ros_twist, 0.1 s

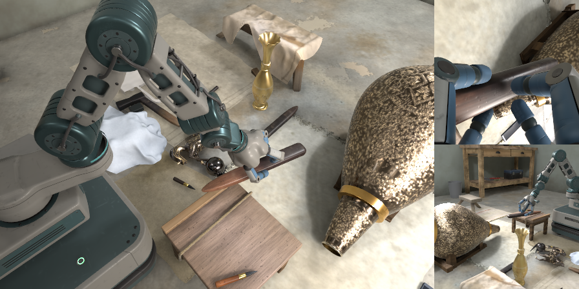R 608 -278 289, 59 -18 -79, 33 -83 44, 40, tips 0 -38 157, 20 0 151, 0 21 151, -39 0 157. Camera 143 -580 1008, 43 47 -77, 74 -68 0

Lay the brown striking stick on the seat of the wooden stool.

twist: {linear: {x: -0.231, y: -0.080, z: -0.003}, angular: {x: 0.05, y: 0.00, z: 0.31}}
gripper: {position: 0.025}
thumb: {thumb_x: 0.000, thumb_y: 0.000, thumb_z: 0.000}
index: {index_x: 0.000, index_y: 0.000, index_z: 0.000}
middle: {middle_x: 0.000, middle_y: 0.000, middle_z: 0.000}
ring: {ring_x: 0.000, ring_y: 0.000, ring_z: 0.000}
